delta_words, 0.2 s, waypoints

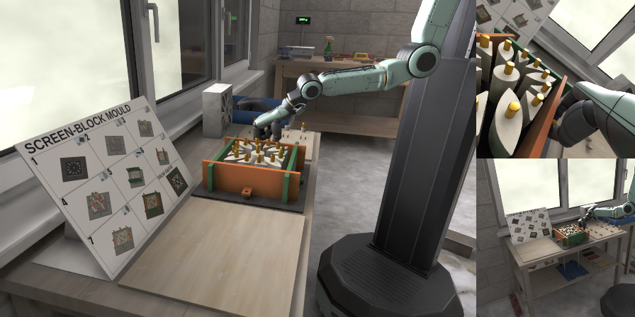R 105 414 1047, -2 100 0, -96 -2 26, 2, tips 20 41 149, 21 70 150, 8 54 76, -13 52 67. Base. Camera 466, 1 40 92, 100 -2 0

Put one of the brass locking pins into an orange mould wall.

R down 1 close 2t500503499i500496499m500500500r500500500 B500500500
